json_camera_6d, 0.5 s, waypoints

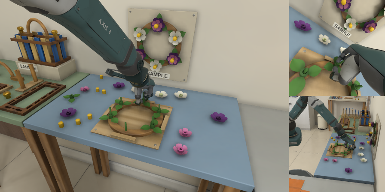R -3 24 701, -7 83 55, 57 -43 70, 7, tips 18 31 106, 18 62 108, 6 43 67. Base. Camera 407, 2 -85 -52
{"arm": {"position": [-0.003, 0.024, 0.701], "rotation": [-0.819, -0.363, 0.444, 0.569, -0.425, 0.704], "gripper": 0.007, "thumb": [0.018, 0.031, 0.106], "index": [0.018, 0.062, 0.108], "middle": [0.006, 0.043, 0.067]}, "base": [0.000, 0.000, 0.000]}

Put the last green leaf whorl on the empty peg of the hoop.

{"arm": {"position": [-0.004, 0.000, 0.686], "rotation": [-0.822, -0.361, 0.441, 0.566, -0.426, 0.706], "gripper": 0.009, "thumb": [0.018, 0.030, 0.106], "index": [0.018, 0.064, 0.108], "middle": [0.006, 0.043, 0.072]}, "base": [0.000, 0.000, 0.000]}
